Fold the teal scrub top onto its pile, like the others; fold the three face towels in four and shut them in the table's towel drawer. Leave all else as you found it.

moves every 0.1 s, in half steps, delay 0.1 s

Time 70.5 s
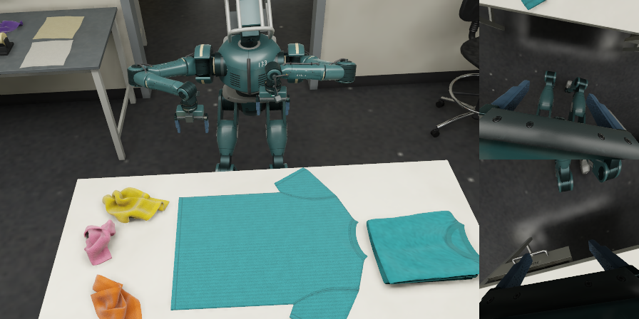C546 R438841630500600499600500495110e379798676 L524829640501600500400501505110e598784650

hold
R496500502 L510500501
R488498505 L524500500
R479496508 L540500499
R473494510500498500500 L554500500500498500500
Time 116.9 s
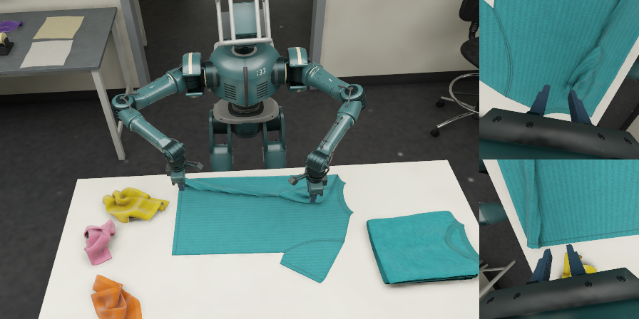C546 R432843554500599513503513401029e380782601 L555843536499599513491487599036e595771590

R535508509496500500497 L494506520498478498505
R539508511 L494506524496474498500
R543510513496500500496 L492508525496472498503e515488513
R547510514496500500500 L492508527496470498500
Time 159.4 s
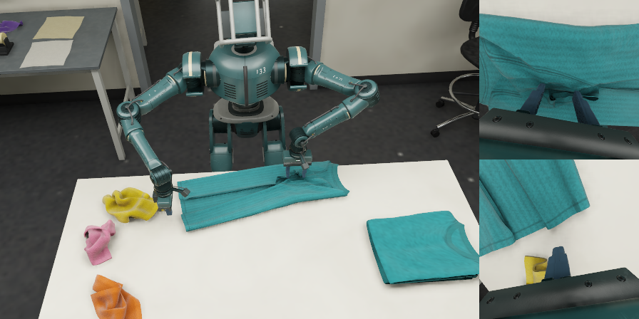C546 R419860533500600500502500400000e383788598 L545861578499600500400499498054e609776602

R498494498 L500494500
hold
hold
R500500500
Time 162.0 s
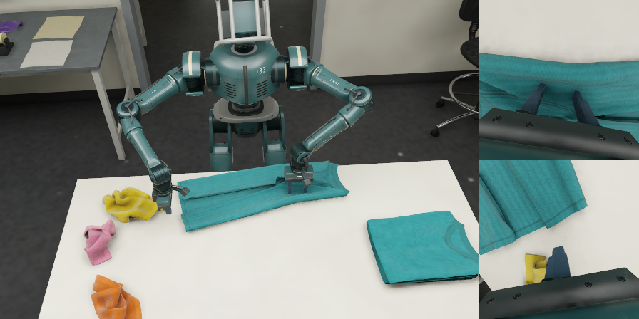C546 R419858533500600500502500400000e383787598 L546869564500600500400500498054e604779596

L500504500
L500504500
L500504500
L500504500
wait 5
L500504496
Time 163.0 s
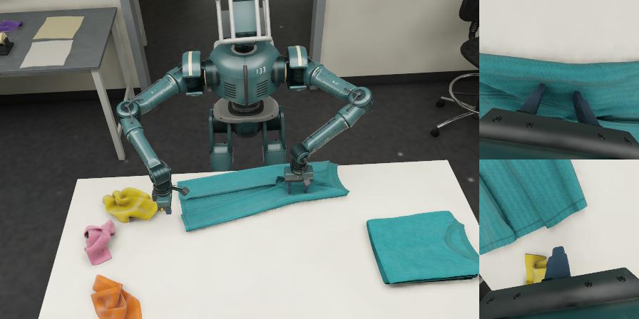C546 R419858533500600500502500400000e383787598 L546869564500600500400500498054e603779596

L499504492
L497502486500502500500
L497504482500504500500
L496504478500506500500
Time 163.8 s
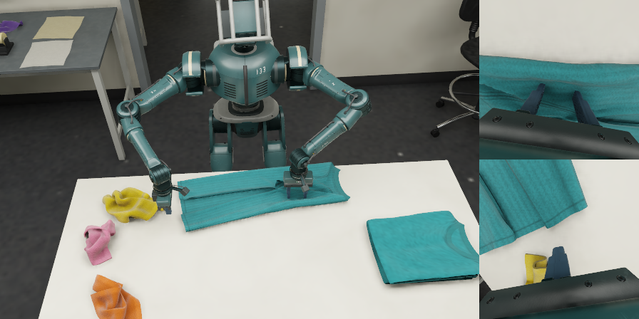C546 R419858533500600500502500400000e383787598 L544869557500600500400500503054e601780593

L494504471500506500500
L494504469500506500500
L494502469500506500500
L494504471500506500500
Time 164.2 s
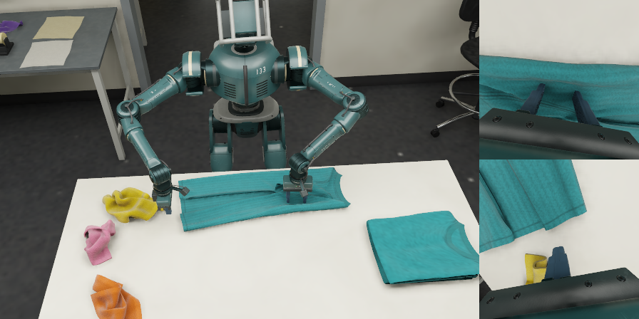C546 R419858533500600500502500400000e383787598 L543869551500600500400500507054e598781591

L494504471500506500500
L496502474500506500500
L496504476498506502500
L496504480
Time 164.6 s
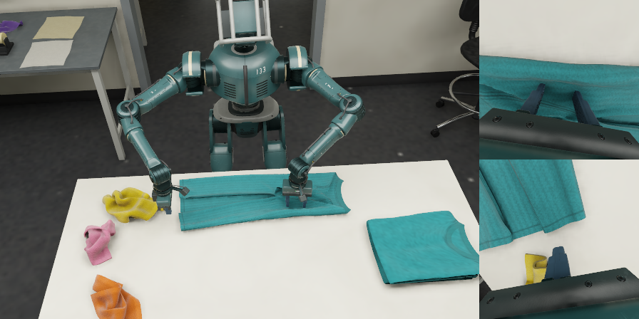C546 R419858533500600500502500400000e383787598 L542869545500600501401500512054e594782589

L497502484500502500500
L499504490500502500500
hold
hold
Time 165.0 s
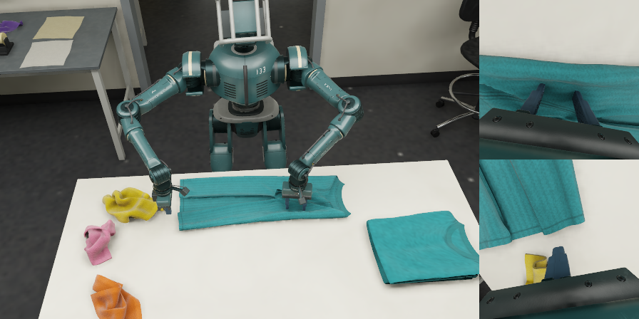C546 R419858533500600500502500400000e383787598 L542869542500600500401500514054e593783588

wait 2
L500490500
L500478500
L500466502502500500500
L503460508504498500497
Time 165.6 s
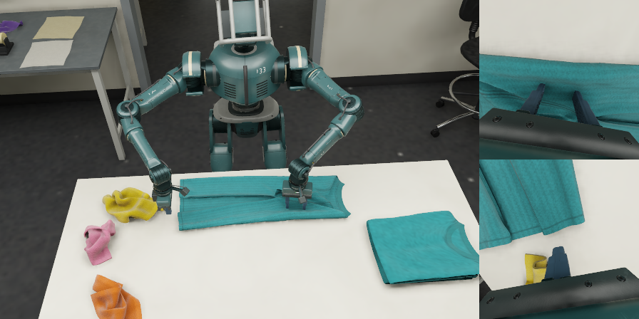C546 R419858533500600500502500400000e383787598 L542867542500600500401500514054e593782588

L510464523510492499497
L519474540518486497500
L523480546522484498500
L522482548522484500500
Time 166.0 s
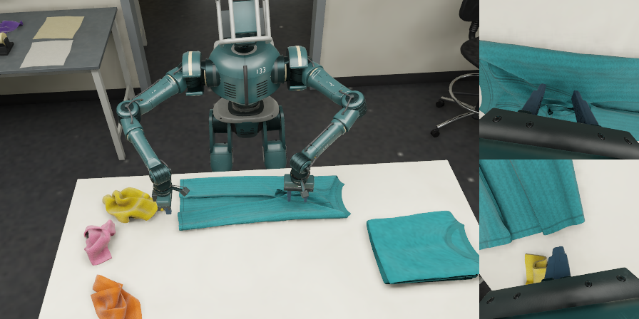C546 R419858533500600500502500400000e383787598 L544860547500600507400500508051e596779590

L517484539518488499500e517488513
L514486529512490499500
L507492517508494499497
hold
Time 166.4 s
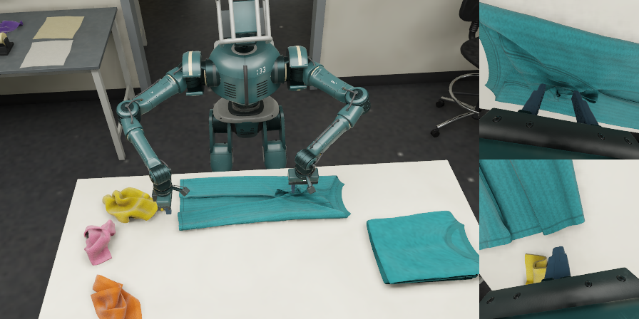C546 R419858533500600500502500400000e383787598 L548856555499598519400500499051e600777593

hold
hold
hold
hold
L502504504506500500500
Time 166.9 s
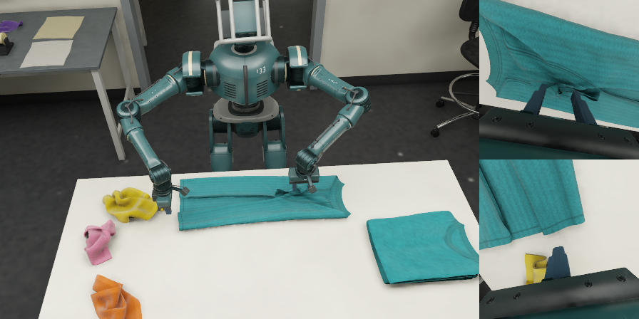C546 R419858533500600500502500400000e383787598 L548856556500598521400500498048e600777593

L503508510514500501503
L507512517522500502500
L508514521528500500503
L508516523530500500500
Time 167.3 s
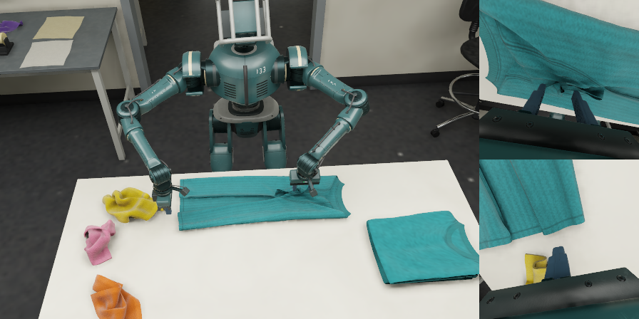C546 R419858533500600500502500400000e383787598 L549858559499595532400500497053e599779592

L506518521528500500500
L505526516522500502500
L501532512514502501500
L499530508510500501500
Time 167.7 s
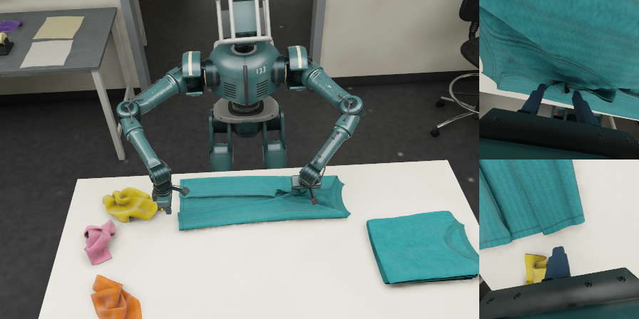C546 R419858533500600500502500400000e383787598 L550863562498587549400500497053e595784589

L500522506506500500500
L500512502504500500500
hold
hold
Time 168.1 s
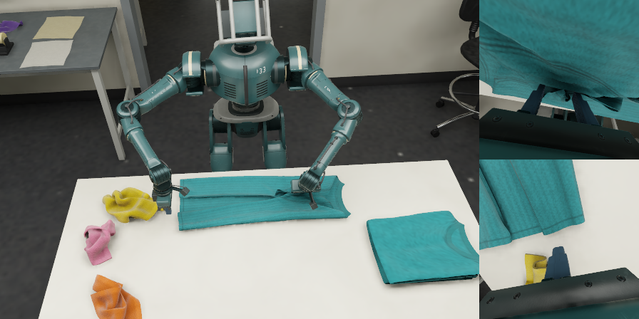C546 R419858533500600500502500400000e383787598 L550866563498585553400499498053e593788588

L500500500
hold
L500500500500500500490
L500500500500500500490
L500500500500500500490
L500500500500500500490
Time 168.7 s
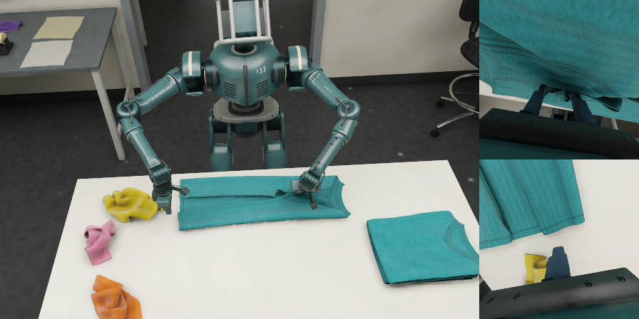C546 R419858533500600500502500400000e383787598 L550866563498585553400499498044e593788588

L500500500500500500490
L500500500500500500490
L500500500500500500490
hold
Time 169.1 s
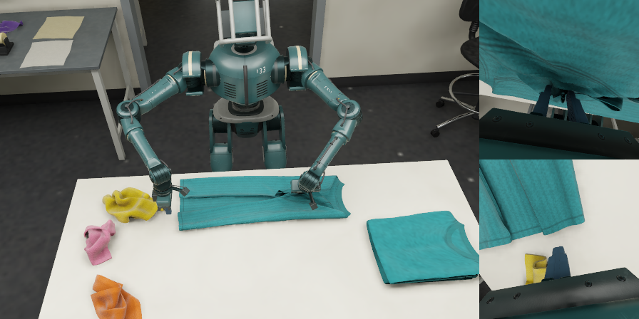C546 R419858533500600500502500400000e383787598 L550866563498585553400499498030e593788588

hold
hold
L500500500500500500490
L500500500500500500490
L500500500500500500493
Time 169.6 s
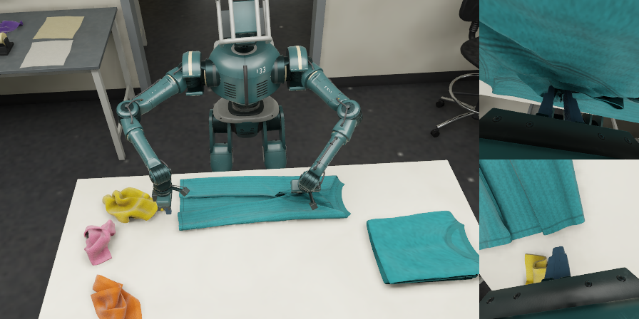C546 R419858533500600500502500400000e383787598 L550866563498585553400499498014e593788588

L500500500500500500493
hold
hold
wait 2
L500500500500500500490
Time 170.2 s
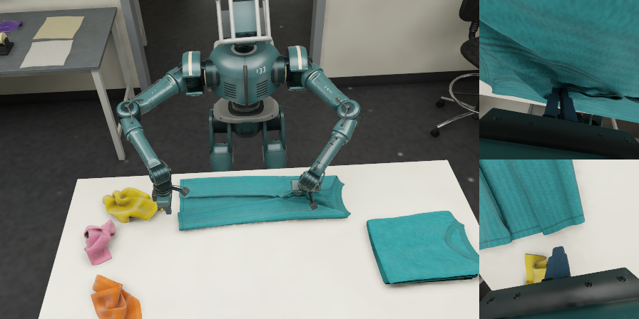C546 R419858533500600500502500400000e383787598 L550866563498585553400499498006e593788588

hold
hold
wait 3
L500494496498500498500
L501486492e500484500
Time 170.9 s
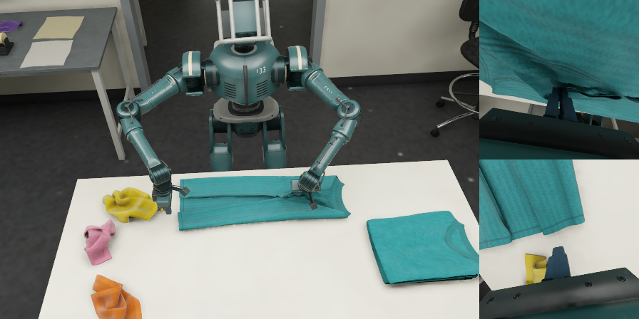C546 R419858533500600500502500400000e383787598 L550866563498585553400499498005e593788588

L501478488498500500500e498480498
L501472486496500500500
L501466484496498500500
L501466482494498500500
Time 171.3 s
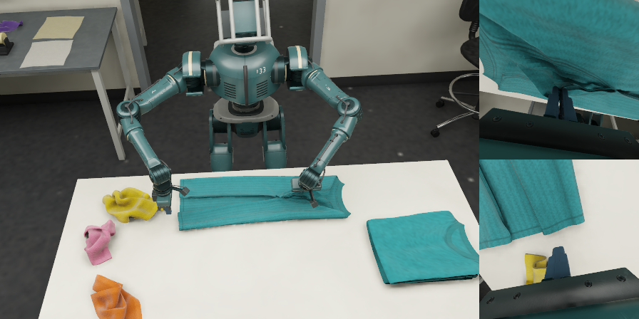C546 R419858533500600500502500400000e383787598 L550861561499586551400500498005e592785588

L502466476492500499500
L502466472490500499500
L500468470490500499500
L500468472490500499500
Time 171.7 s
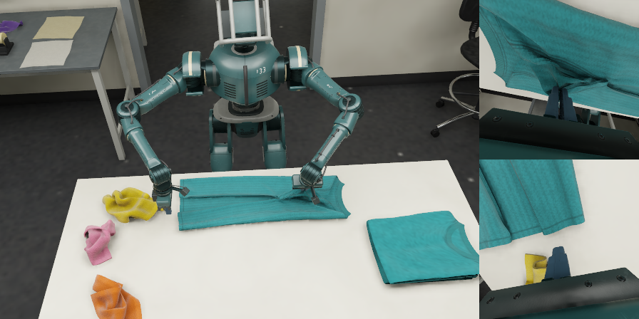C546 R419858533500600500502500400000e383787598 L551854556499589545400500497005e593781588

L502468472490500499500
L502468472490498499500
L502472474490498501500
L500474476490500501500
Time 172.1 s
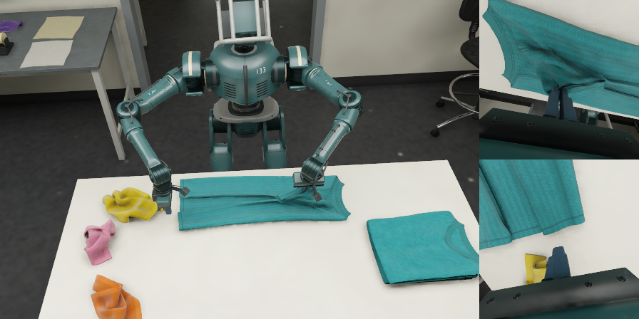C546 R419858533500600500502500400000e383787598 L551848550499592539400501497005e593777588

L502478480492500499500
L501484486
L501492492498500500500
hold
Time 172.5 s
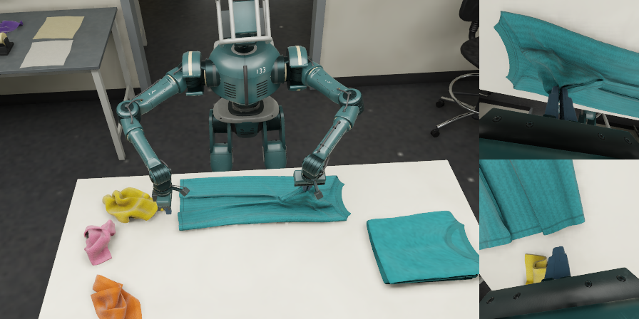C546 R419858533500600500502500400000e383787598 L551844546499594535400500497005e592775588

hold
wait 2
L500496494498500500500
L499492486494500500500
L500488480492500499500e494488498
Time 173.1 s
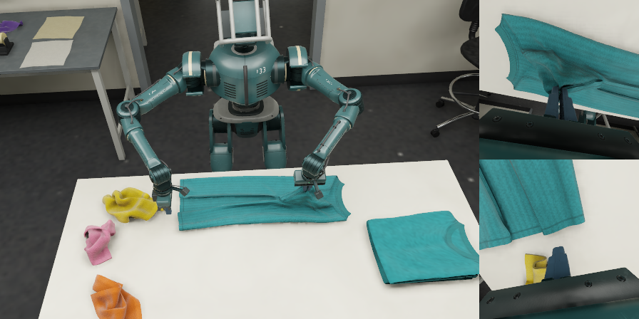C546 R419858533500600500502500400000e383787598 L551843545499594533400500497005e592775588

L500486476490500499500e492482497
L500482470488500499500e492484497
L501480464486498501500
L501478460484498501500
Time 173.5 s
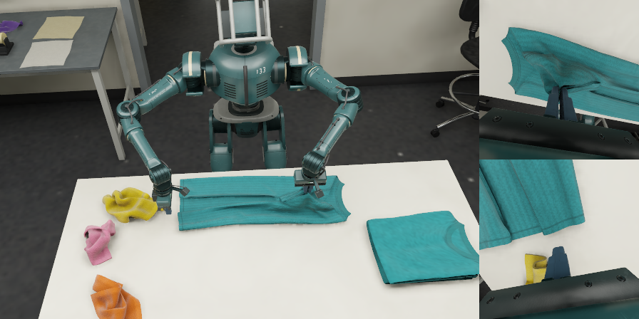C546 R419858533500600500502500400000e383787598 L551840539500597526400501498005e591772587

L501478460484500501500
L501476460484500499500
L501476460484500499500
L499478458484500499500
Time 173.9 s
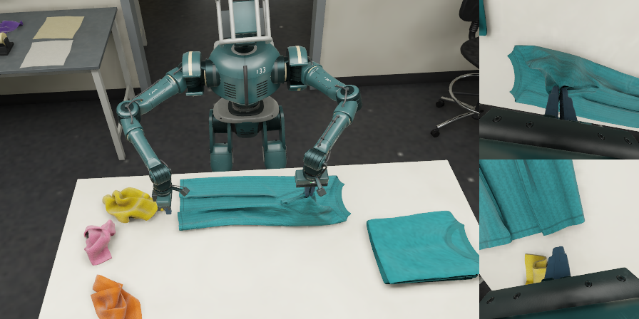C546 R419858533500600500502500400000e383787598 L551835531500599515400500497005e590770587

L501482456482500501500
L501486454480500500500
L501488454478500500500
L500488452478500498500
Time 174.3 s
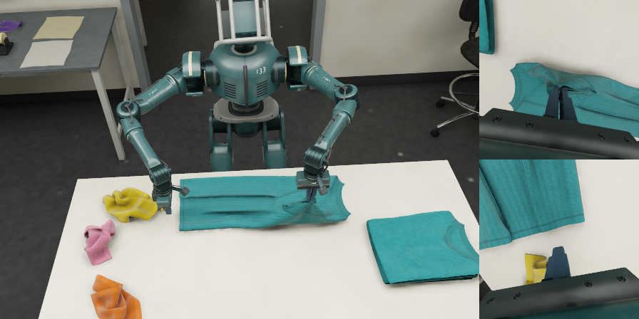C546 R419858533500600500502500400000e383787598 L552831522500600501400500497005e588769586

L502488452478500498500e492490497
L501490454478498500500
L501490456478498500500
L501490460482500499500
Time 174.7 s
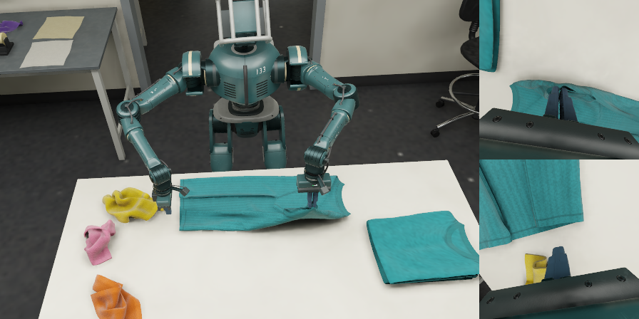C546 R419858533500600500502500400000e383787598 L552829512500599486400500497005e587768586

L501490466484500499500
L502494474486500499500
L502496480490500501500
L501498488
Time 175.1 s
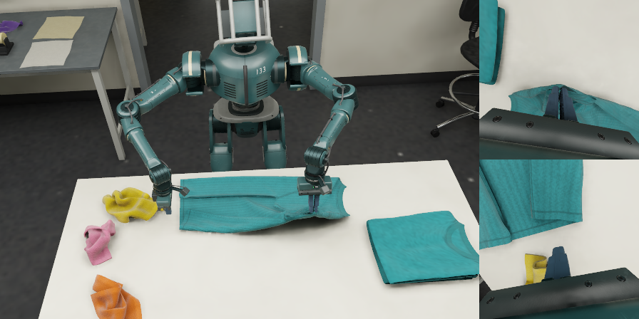C546 R419859533500600500502500400000e383787598 L552827505501597475400500497005e586768585

L498498496498500500500
hold
hold
L502500500
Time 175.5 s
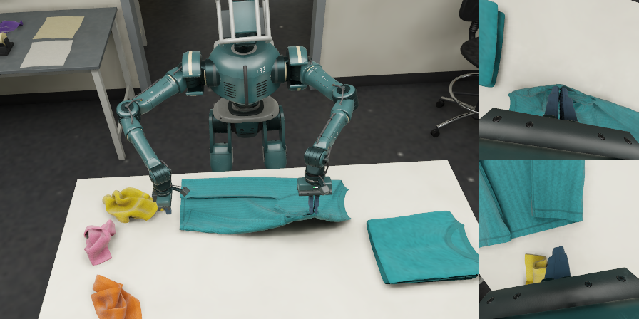C546 R419858533500600500502500400000e383787598 L552827504501596474400500498005e586768585

hold
hold
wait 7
L500502504
L499504510498500500500
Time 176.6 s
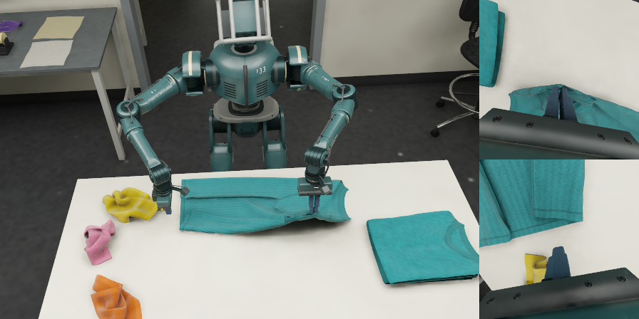C546 R419858533500600500502500400000e383787598 L552827504501596474400500498005e586768585

L499506514494500500500
L501506518494498500500
L498508522494498502500
L498510524492500501500e527494516
